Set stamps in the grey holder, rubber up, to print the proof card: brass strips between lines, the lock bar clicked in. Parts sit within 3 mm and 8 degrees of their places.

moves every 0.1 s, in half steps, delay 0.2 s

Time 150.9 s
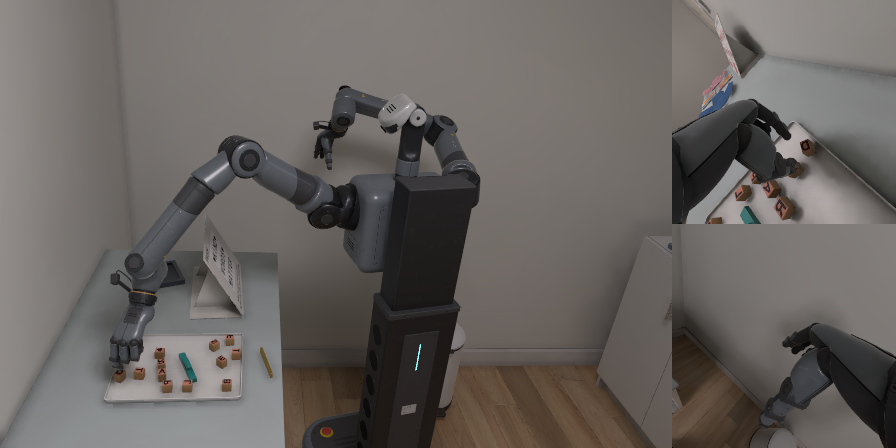C525 R502658712500600499468501595096t517487622i529606623m506607625r482607621e597623708 L393724518500600501515499599016t516476623i526431625m506457575r487460566e451612573

L488512497500498500500
L482520496
L478524495
L484528498
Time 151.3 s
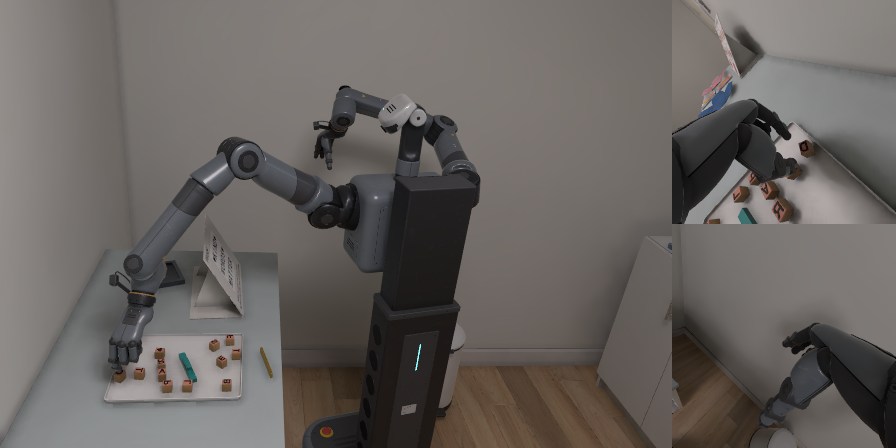C525 R502658712500600499468501595096t517487622i529606623m506607625r482607621e597623708 L391727517500600500514500599016t516476623i526431625m506457575r487460566e448615573

L492528497t501498501i500503500
L498522500t501496501i500505500
L500514500
Lt500495500i499505500
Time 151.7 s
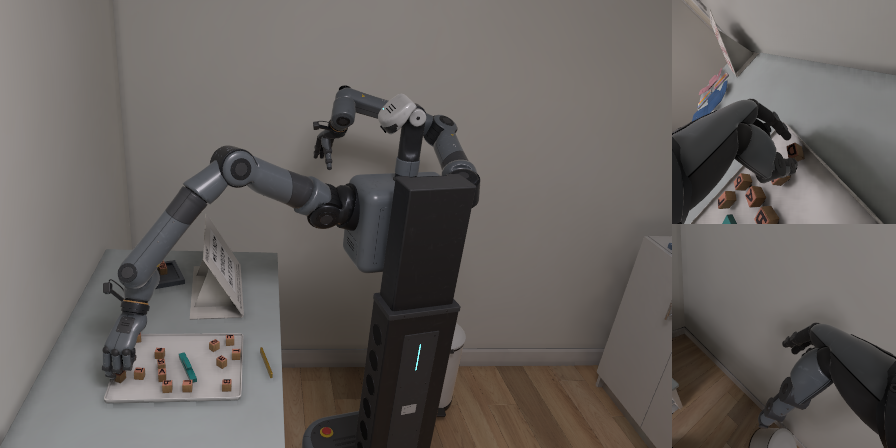C525 R502658712500600499468501595096t517487622i529606623m506607625r482607621e597623708 L389732516500600501514499599015t517476623i525432625m506457575r487460566e445620573

Lt500494500i500505500
Lt500495499i500504499
L500500500500498500500t501492498i500507498m500500498r500500498
Lt501490496i499510496m500500497r500500497
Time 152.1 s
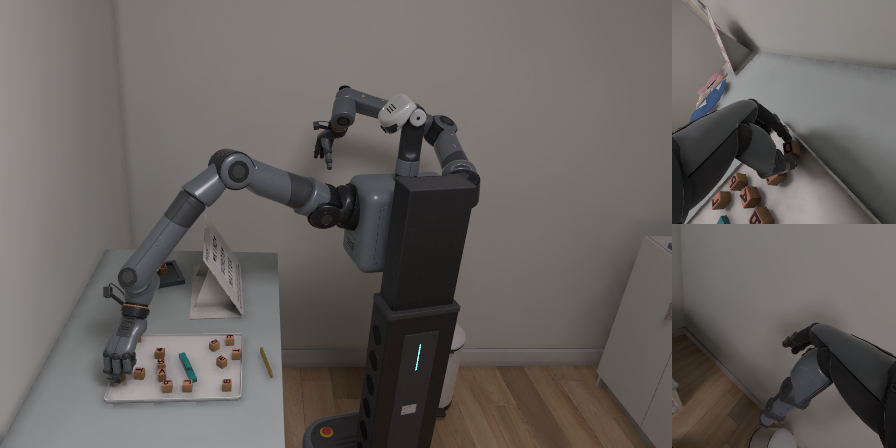C525 R502658712500600499468501595096t517487622i529606623m506607625r482607621e597623708 L389733516500600500514500599008t517471624i525437625m506457575r487460566e445621573

hold
L502496500t502489497i499512496m500500497r500500497
L502486500i499511497m500500497r500500497
L500474500m500500497
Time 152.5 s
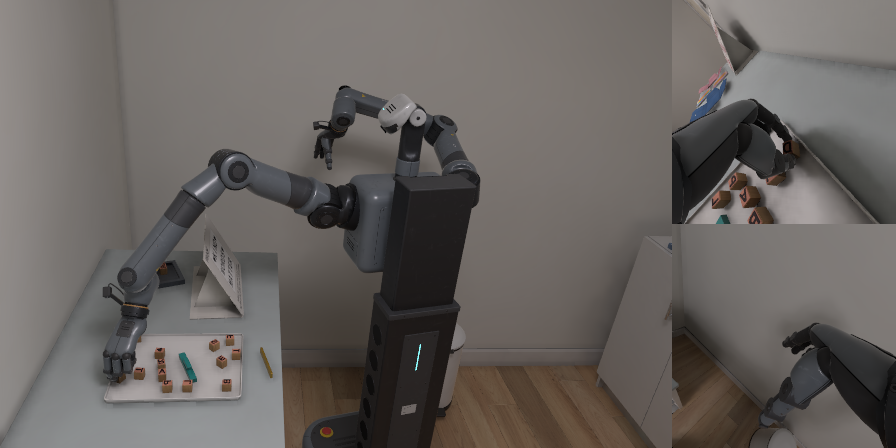C525 R502658712500600499468501595096t517487622i529606623m506607625r482607621e597623708 L389733516500600500513500599007t516470623i525438624m506457571r487460563e445621573

L500454502m500500497r500500497
L501440510500502500500e533458492
L501444540500508500500m500500497r500499497e534454498
L497462574500512500500e529458512
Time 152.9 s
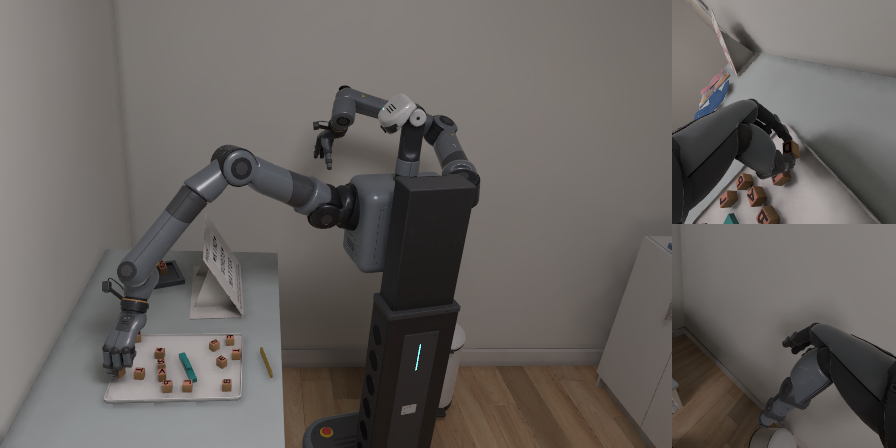C525 R502658712500600499468501595096t517487622i529606623m506607625r482607621e597623708 L389726517500600500514500599006t516470623i525438625m506456568r487460560e449614572

L495480608500516500500t503489498m500500497r500499498e517464522
L492494630500520498500e511470526
L490500642500524498500e507478525
L493504640500522500500m500499499r500499499
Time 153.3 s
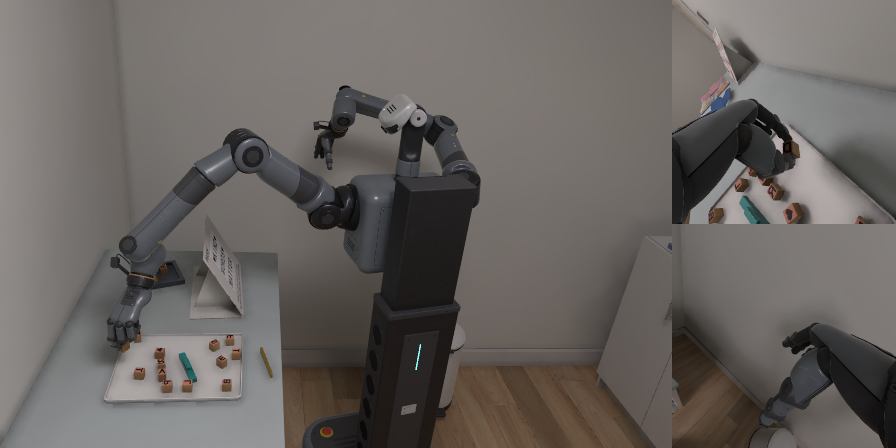C525 R502658712500600499468501595096t517487622i529606623m506607625r482607621e597623708 L388719535500600500523500597006t516470623i525438625m506456565r487459557e454606576

L493502638500522500500
L495500640500522500500
L493500640500522500500
L493502640500522498500
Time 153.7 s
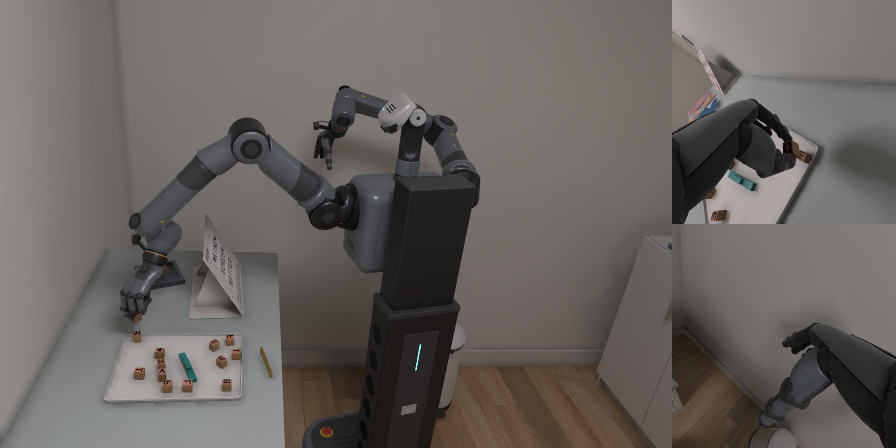C525 R502658712500600499468501595096t517487622i529606623m506607625r482607621e597623708 L386719565500600500540500592007t516470624i525438625m506456564r486458556e454604581

L493502640502522498500
L493500638502522500500
L493500640500522500500
L493504640500524500500t504489497
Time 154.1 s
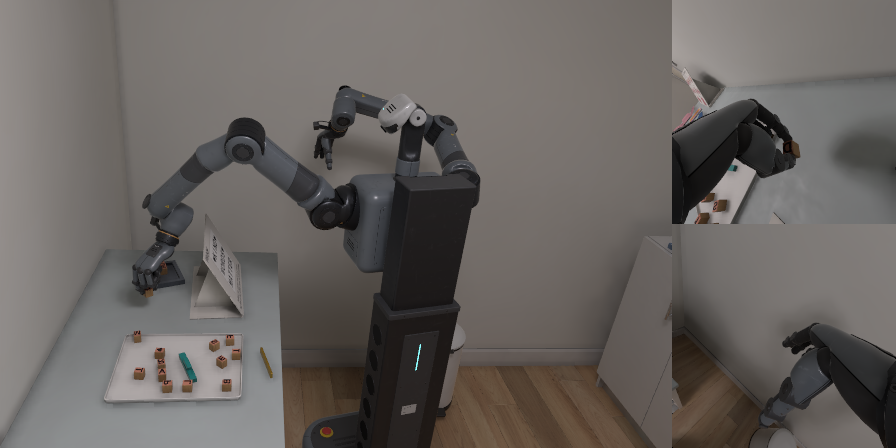C525 R502658712500600499468501595096t517487622i529606623m506607625r482607621e597623708 L385719595501600500554500584007t516470624i525438625m506456564r486458556e449608584

L493512634502522500500
L495520624502520500500
L496524594502514500500
L497522560500510500500
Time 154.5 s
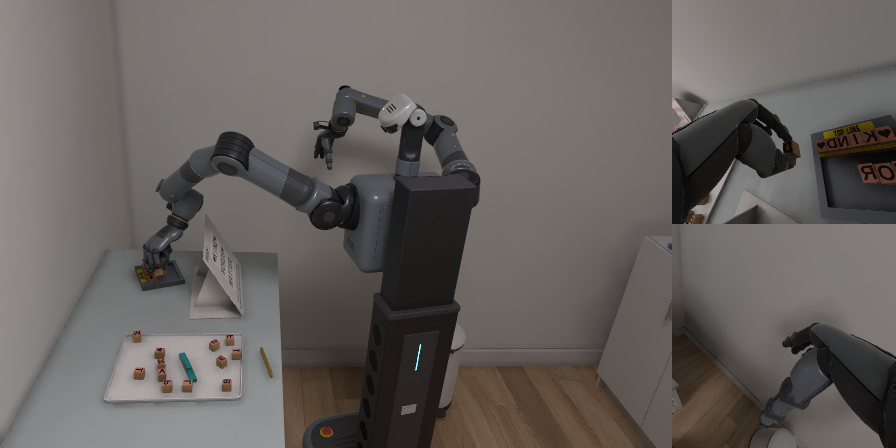C525 R502658713500600499468501595096t517487622i529606623m506607625r482607621e597623708 L384721625501600500567499574007t517470624i525438625m506456564r486458556e440622585

L499512528
L501504508
L502500500502500502500
hold
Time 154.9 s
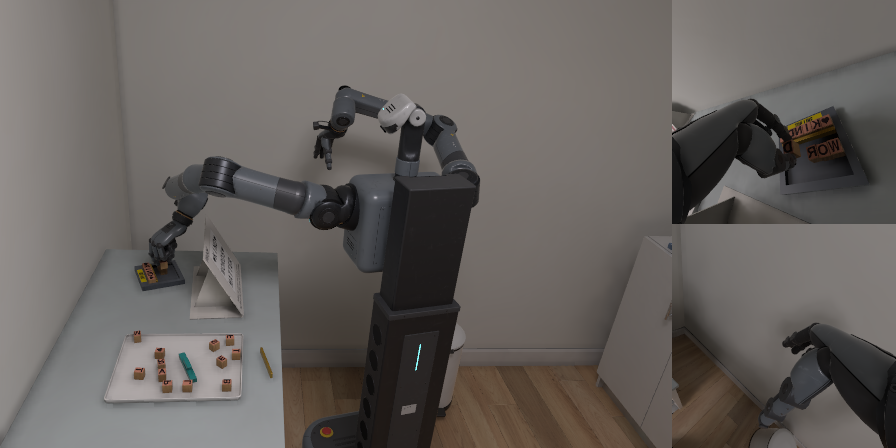C525 R502658712500600499468501595096t517487622i529606623m506607625r482607621e597623708 L383725636501600499572499570007t517470624i525438625m506456564r486458556e436631585

hold
L502506500500506502500
L504512500500512502500
L504518500
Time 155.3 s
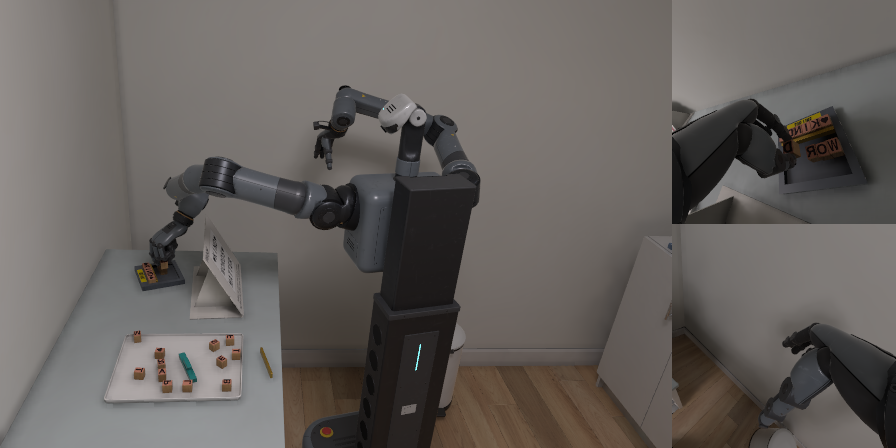C525 R502658712500600499468501595096t517487622i529606623m506607625r482607621e597623708 L383725636500600500572500570007t517470624i525438625m506456564r486458556e436631585

L502522500
L500526500
L500526500
L498520502
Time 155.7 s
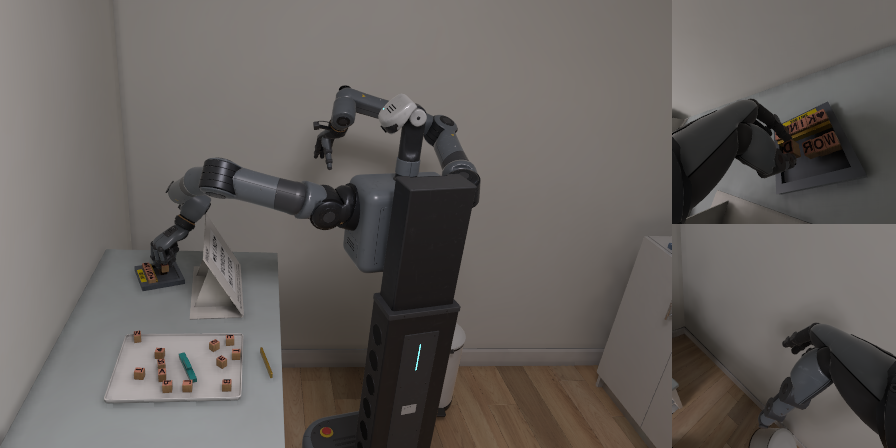C525 R502658712500600499468501595096t517487622i529606623m506607625r482607621e597623708 L384729636500600500575500566007t517470624i525438625m506456564r486458556e435634585

L500512504
L497504506
L497502506
L500502504
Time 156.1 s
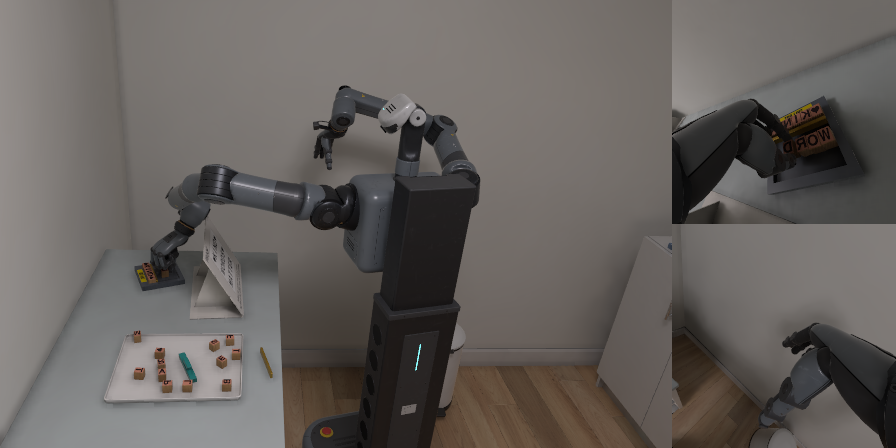C525 R502658712500600499468501595096t517487622i529606623m506607625r482607621e597623708 L383733636500600500575500566007t517470624i525438625m506456564r486458556e434637585

L500502502
hold
hold
L500498500t501495499i499506498
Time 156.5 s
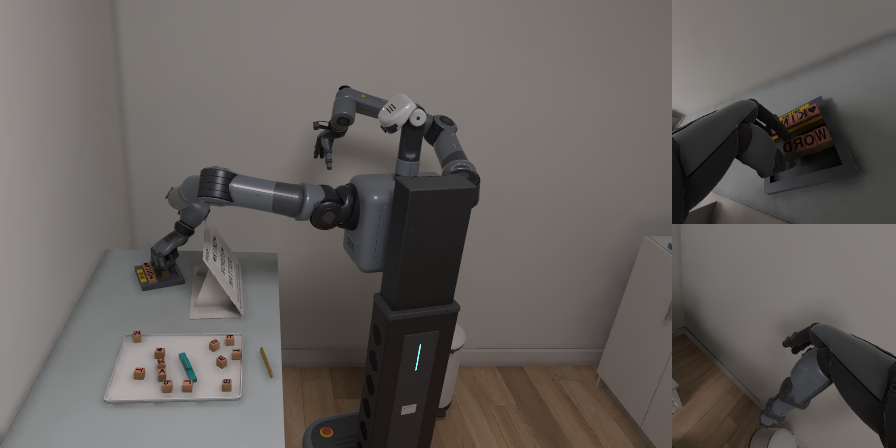C525 R502658712500600499468501595096t517487622i529606623m506607625r482607621e597623708 L383733637500600500575500566007t517470624i525438625m506456564r486458556e434638585

Lt499500500i500501500
L500498500t500501500i500499500
Lt500501500i500498500
Lt501502500i500498500
L500498500t500503500i500497500
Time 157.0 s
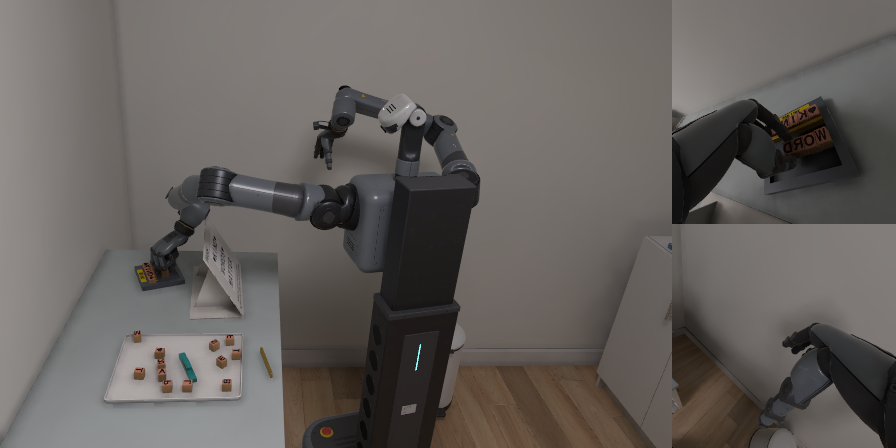C525 R502658712500600499468501595096t517487622i529606623m506607625r482607621e597623708 L383733637500600500575500566010t516472624i525436625m506456564r486458556e434638585

L500490500t500505500i500495500m500501504r500501504
L500478498m500500506r500502506
L500458496500498500500m500500506r500502508
L501444490500490500500m500500506
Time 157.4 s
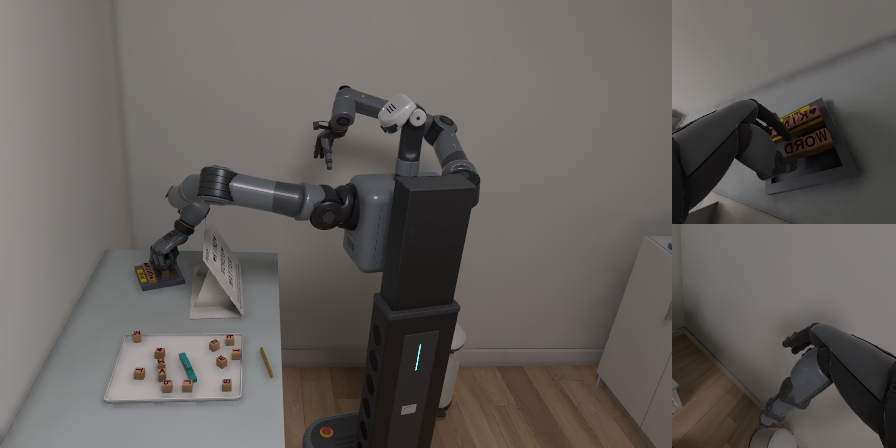C525 R502658712500600499468501595096t517487622i529606623m506607625r482607621e597623708 L383731637500600500575500566016t516476624i525431625m506456567r487459559e434636585

L502450470500466500500m500500505r500500504
L501466446500440500500m500500504
L499484425500418500500r500500502
L499494413500404500500
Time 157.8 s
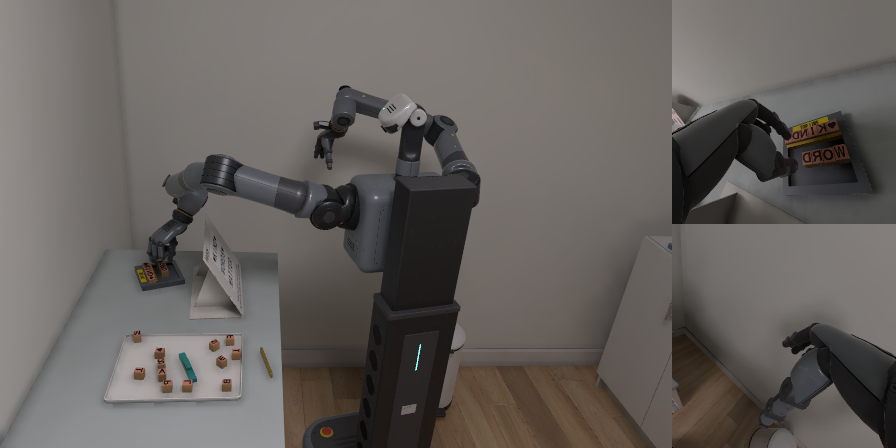C525 R502658712500600499468501595096t517487622i529606623m506607625r482607621e597623708 L383721631499600500557500582017t516477624i526430625m506456573r487460565e436629585

L500500405500398498500m500500501
L500500405500396498500
L502500405500396500500
L504500406500396500500
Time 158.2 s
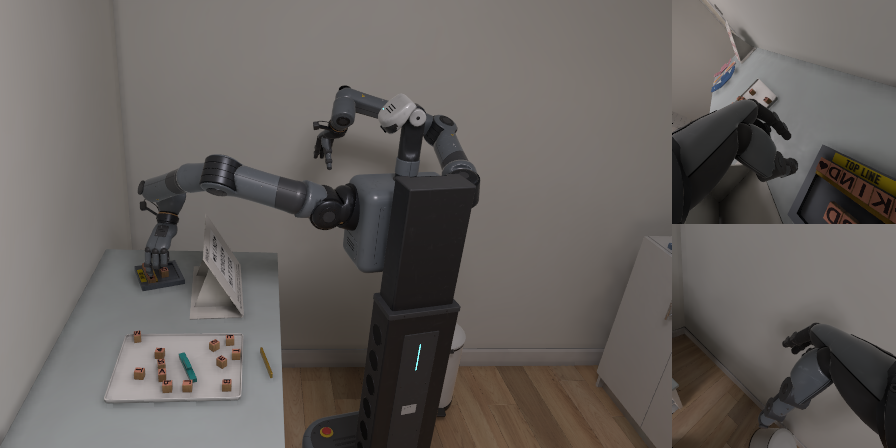C525 R502658712500600499468501595096t517487622i529606623m506607625r482607621e597623708 L383720612500600500487500599018t516477624i526430625m506456575r487460567e436630584

L516500407500396500500
L531498411500398500500
L559498415502398500500
L585498416502398500500e531434498
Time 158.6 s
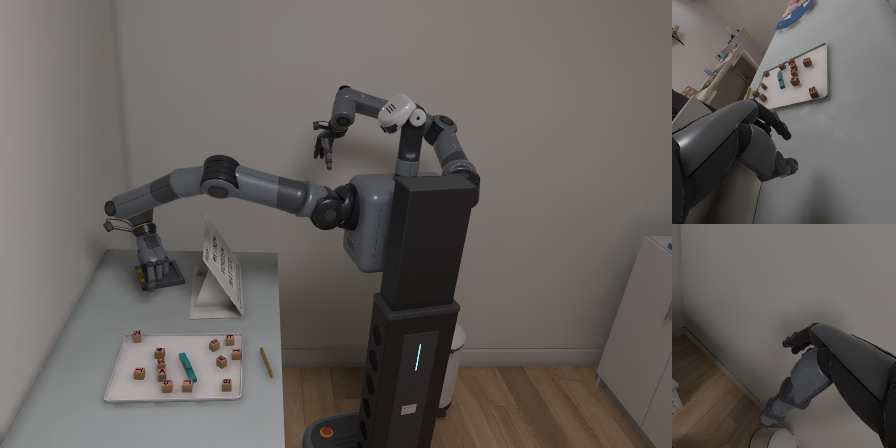C525 R501658712500600499468501595096t517487622i529606623m506607625r482607621e597623708 L386720592500600500422500562018t516477624i526430625m506456575r487460567e437628583

L599496416500398498500
L603498418502398498500
L605500416502396500500
L605502418502398500500
